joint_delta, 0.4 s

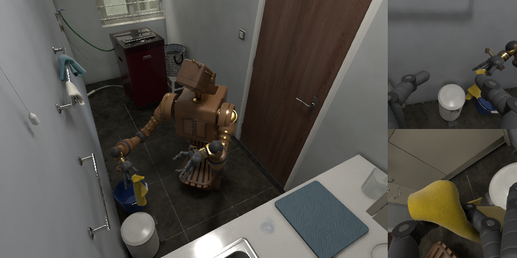R joints 24 34 97 82 -86 86, 612 -260 745, 35 74 -57, 47 -67 -58, 2, tips 0 -14 145, 23 84 143, 0 6 147, -23 85 143. L joints 55 2 109 56 -100 76, 624 58 1048, 50 -80 -34, -85 -53 0, 63, tips 0 41 145, 23 -103 129, 0 -39 146, -23 -102 129. Torso joints 477. Camera 1314 395 1998, -70 -24 -67, -32 95 -1

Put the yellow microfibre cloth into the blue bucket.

R405601543456495662498t500523488i500505497m500466478r500505497 L500500500500500500499t500500500i500500500m500500500r500500500
